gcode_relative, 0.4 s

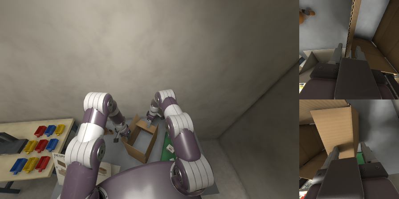R 511 -159 218, -13 24 -96, 75 -61 -25, 71. L 427 60 258, 0 0 -100, -64 -77 0, 42. Base. Camera 23 -24 1062, 66 -18 -73, -26 -97 0

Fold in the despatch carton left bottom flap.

T1 G91 G1 X-6.7 Y5.0 Z-28.5
T2 G91 G1 X10.5 Y16.4 Z32.6 A-0.2 B-0.2 C0.1 S56.0
